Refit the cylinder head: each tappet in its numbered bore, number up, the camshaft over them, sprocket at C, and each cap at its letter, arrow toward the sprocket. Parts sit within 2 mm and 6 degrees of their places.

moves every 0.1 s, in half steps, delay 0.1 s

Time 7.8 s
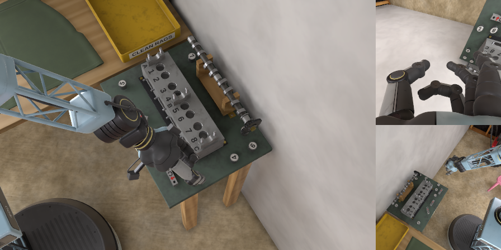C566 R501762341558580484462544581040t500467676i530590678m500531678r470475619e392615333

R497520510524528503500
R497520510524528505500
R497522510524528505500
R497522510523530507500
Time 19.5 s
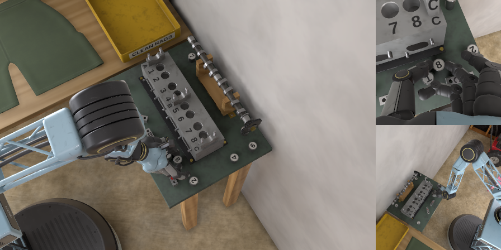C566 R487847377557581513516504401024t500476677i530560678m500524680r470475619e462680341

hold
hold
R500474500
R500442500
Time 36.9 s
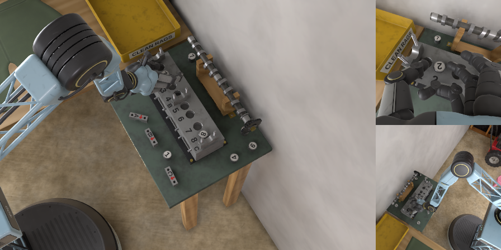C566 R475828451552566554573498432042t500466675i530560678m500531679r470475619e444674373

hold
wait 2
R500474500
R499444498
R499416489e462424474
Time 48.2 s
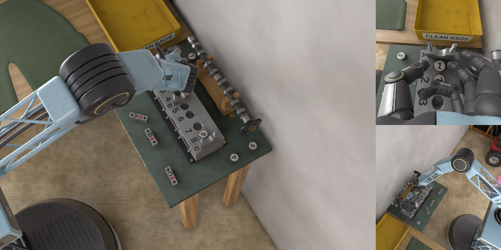C566 R473827458468574559587498550044t500464674i530560678m500532680r470475619e455682362

Rt500503501m500499499
Rt500503501
hold
hold
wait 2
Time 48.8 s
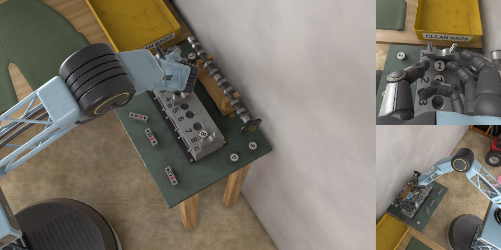C566 R473827458468574559587498550040t500467676i530560678m500530679r470475619e455682362

R500470500
R500438500
R494410498502504501500e473432477
R485410495506510502500
R476440491511520505500
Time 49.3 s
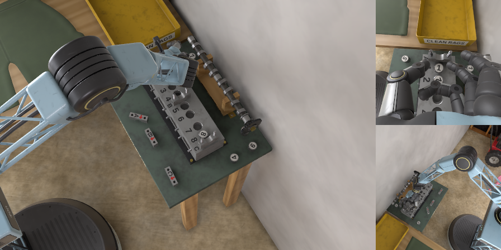C566 R472816459468574560587498549040t500467676i530560678m500530679r470475619e451674360

R466480490517526507500
R463506491518528510500
R467512490517526507500
R469512491513522506500e558556398
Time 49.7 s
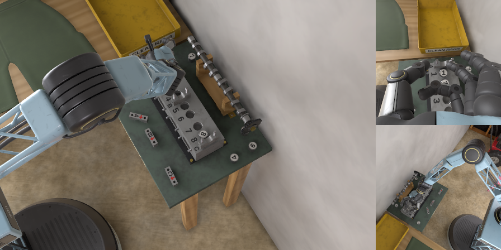C566 R466809457477566571594498533040t500468676i530560678m500531679r470475619e455669346

R475508493509518505500e550558409
R481506494505514504500e536548429
R482504497506512502500e521532456
R482506499504512501500e510518480
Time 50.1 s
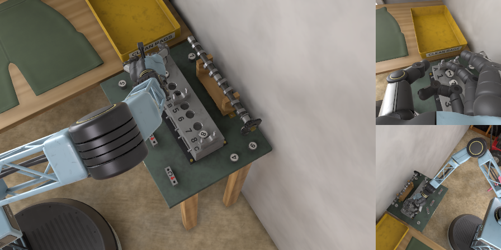C566 R461811456486560578598499518040t500468676i530560678m500531679r470475619e465681326

R480506496504510501500e497496510
R480506496504512501500
R476506497504516501500e466454571
R472508496502522501500e456450585
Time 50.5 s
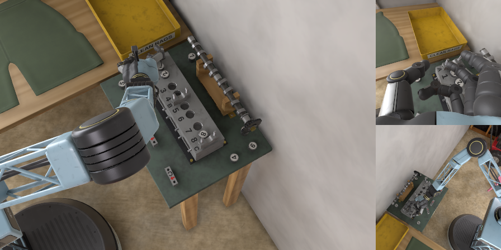C566 R457812455493558581600500509040t500468676i530560678m500531679r470475619e462677333

R470510495500524500500e455458587
R466510494495528503500e448456591
R462510495489532503500e435450598
R458510494482532505500e425446597
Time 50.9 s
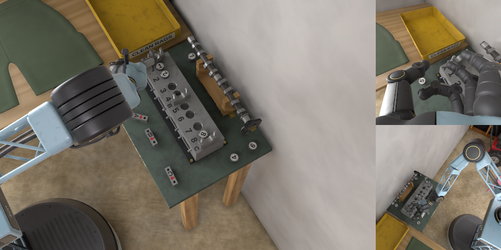C566 R451814454506559580600501491040t500468676i530560678m500531679r470475619e452667351

R459510496477530508500
R466508496472528510500
R469506499469526512500
R469506499469522514500
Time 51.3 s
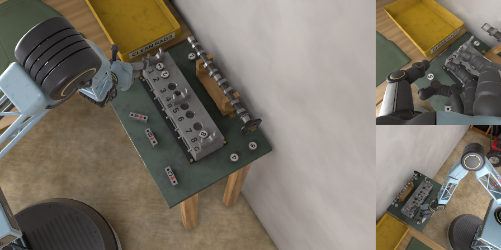C566 R443817452518572567595504470040t500468676i530560678m500531679r470475619e436657367

R471508500469522514500
R475516499467522513500
R474526503467520513500e416486573
R478548504476514512500
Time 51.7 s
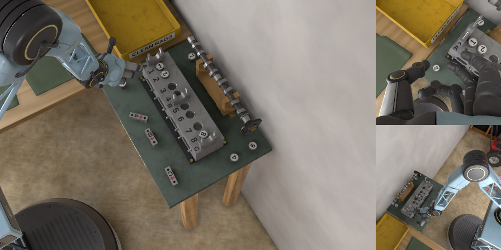C566 R439819451519585549590505457040t500468676i530560678m500531679r470475619e423652377

R487576502486508506500
R496582499493504502500
R498568501
R500538500
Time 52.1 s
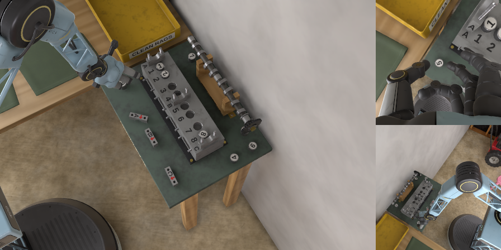C566 R435835452517591537586504450040t500468676i530560678m500531679r470475619e421662390

hold
R498502499
hold
hold
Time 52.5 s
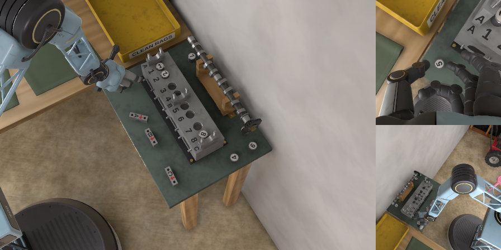C566 R435838452517591537586504450040t500468676i530560678m500531679r470475619e422664391

R502510501
R501528498
R501542498
R502544499
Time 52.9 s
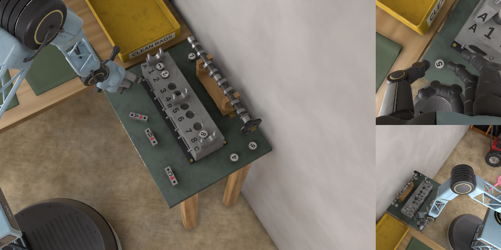C566 R435841452517591537586504450040t500468676i530560678m500531679r470475619e423667392

R502530499
hold
hold
hold
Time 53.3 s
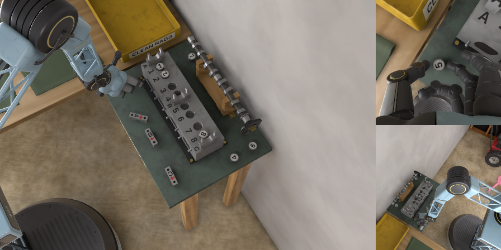C566 R436847451517591537586504450040t500468676i530560678m500531679r470475619e426672394

R500500500
Rt500510500m500490499
hold
hold
Rm500494500
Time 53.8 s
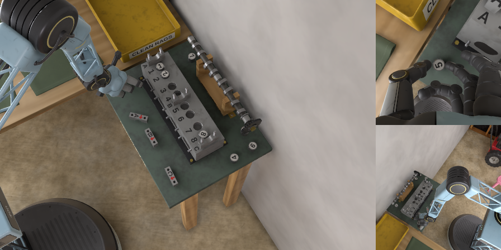C566 R436847451517591537586504450027t500474676i530560678m500524678r470475619e426672394

Rt500507499m500491499
Rt500509498m500489499
Rt500511497m500488498
R500502500t500512496m500486496
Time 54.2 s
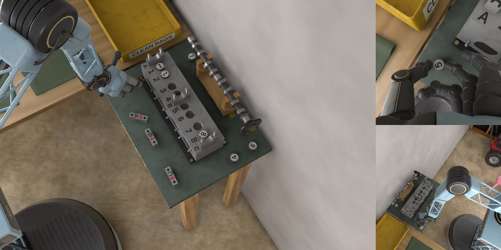C566 R436847451518591537586504450025t500476677i530560678m500524680r470475619e426672394

Rt500513495m500485495
Rt500514494
hold
hold
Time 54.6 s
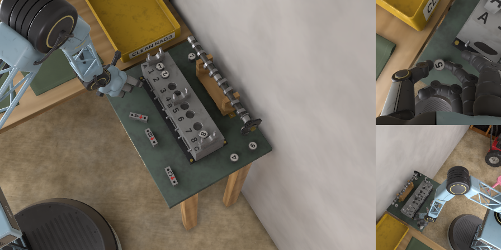C566 R436847451518591537586504450024t500478676i530560678m500525680r470475619e426672394

R501472498
R505444497504498499500
R516426490514492494500e510448447
R527430481524488488500e531460432
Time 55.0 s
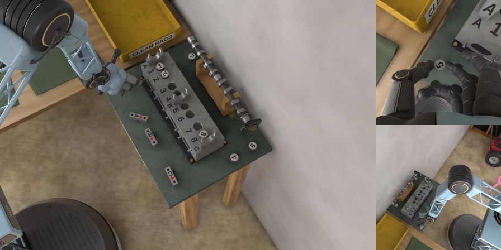C566 R436840451518590540587504451024t500479675i530560678m500526680r470475619e425665388

R531444480531484488500e554482424
R532462478533484487500
R532476478533482487500
R534482479533482487500
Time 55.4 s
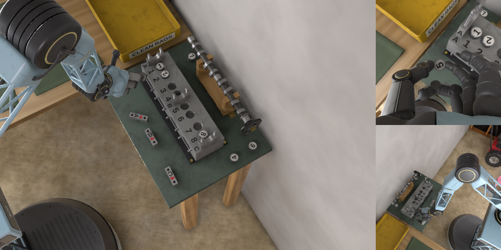C566 R443829447521578559592505461024t500479675i530560678m500526680r470475619e438664373

R536484477535482488500
R538484476534480489500
R543482473533478489500
R548478473532476491500e564546404
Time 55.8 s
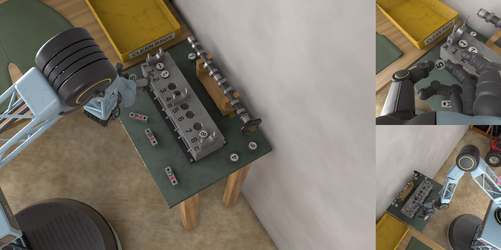C566 R450824443518560578597503475024t500479675i530560678m500526680r470475619e454673355

R552476472528474492500e555538400
R557474469523472492500e545530399
R562472466516472496500e527510418
R564472467507470498500e500484466
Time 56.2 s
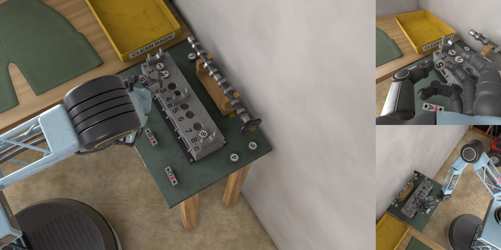C566 R461819437505545589600500494024t500479675i530560678m500526680r470475619e462678336

R564468469499468498500e479464508
R562466473489468495500e465452533
R563466471479470492500e460446536
R558466474474474488500e458446537
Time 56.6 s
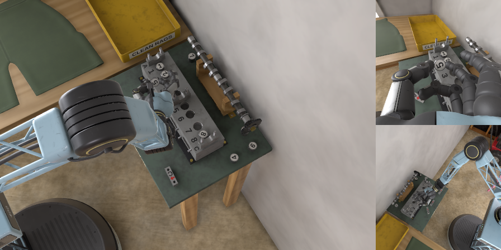C566 R473812431486548587599498516024t500479675i530560678m500526680r470475619e456669340

R552470478470478487500
R547472483469480485500
R542474485469482485500
R538476486469482485500
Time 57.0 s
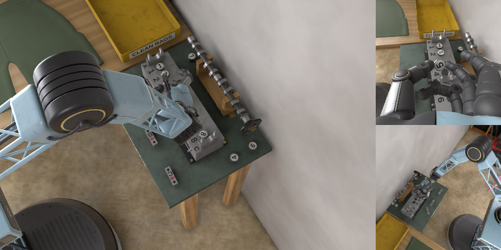C566 R482807426479563574595495531024t500479675i530560678m500526680r470475619e449661346

R535480488468484482500
R536484490468484482500
R534498489468484482500
R534522491467484484500
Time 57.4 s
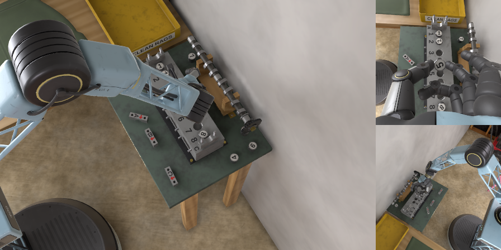C566 R490803422479582553589493546024t500479675i530560678m500526680r470475619e438655360

R527550493473488486500e492530556
R515578498484494491500
R504586499495498496500
R502572501
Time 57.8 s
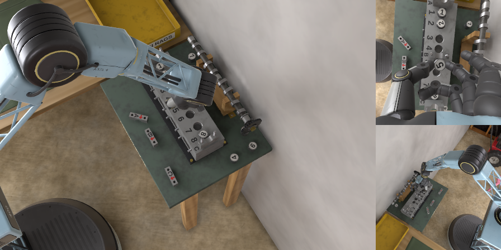C566 R495816420482591538585494553024t500479675i530560678m500526680r470475619e440664369

R500548500
R498522499
hold
hold
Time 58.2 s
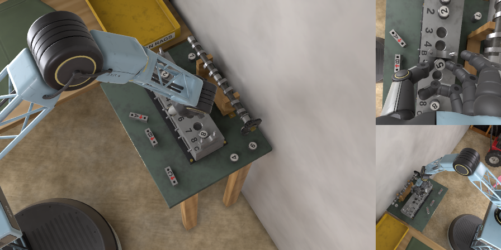C566 R495824420482591538584494553024t500479675i530560678m500526680r470475619e442668370

R499498502
hold
hold
R500502500
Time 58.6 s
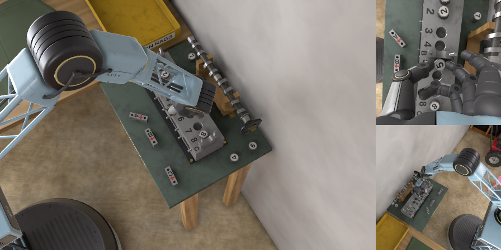C566 R495824420483591538584494553024t500479675i530560678m500526680r470475619e442668370

R498506501502500499500
R498510501e510502488
R498508499502500499500
R502506499
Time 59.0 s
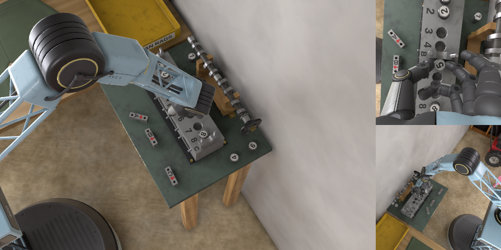C566 R494826420483590539584492553024t500479675i530560678m500526680r470475619e444668368

R500504500
R499504502
R500504500
hold
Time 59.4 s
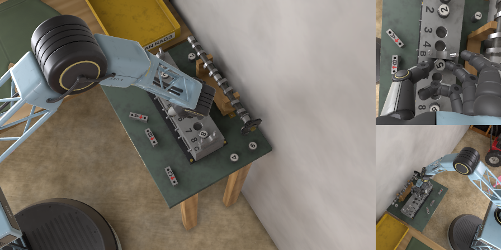C566 R495826420483590540584492553024t500479675i530560678m500526680r470475619e444669368

hold
R500500500
hold
hold
